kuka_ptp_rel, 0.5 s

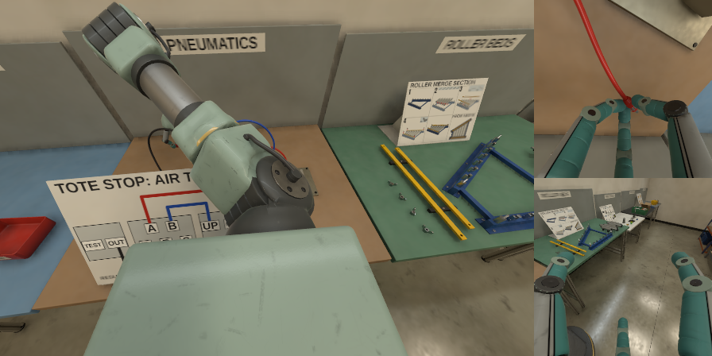R joints 101 114 -55 137 -78 62 -77, 316 -363 437, 83 43 -35, 28 -87 -40, 142, tips 0 -82 147, 71 41 147, -71 41 147. L joints 57 138 -129 71 -68 56 133, -296 713 98, -25 4 -97, -58 -80 12, 6, tips 0 22 146, 4 -1 146, -6 -1 147. Torso joints 388. Base. Head 85 49. Camera 26 77 570, 6 65 -76, 100 -9 0

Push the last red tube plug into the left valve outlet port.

R: PTP_REL {A1 0.05, A2 0.08, A3 -0.16, A4 -0.07, A5 0.09, A6 -0.04, A7 -0.19}
L: PTP_REL {A1 -5.39, A2 -3.87, A3 3.86, A4 -3.60, A5 0.56, A6 29.26, A7 -35.70}
L: GRIP(19.9)
L: SET_thumb({thumb_x 0.0, thumb_y -2.8, thumb_z -1.6})
L: SET_index({index_x -3.8, index_y 2.0, index_z -3.8})
L: SET_middle({middle_x 4.0, middle_y 2.0, middle_z -4.0})
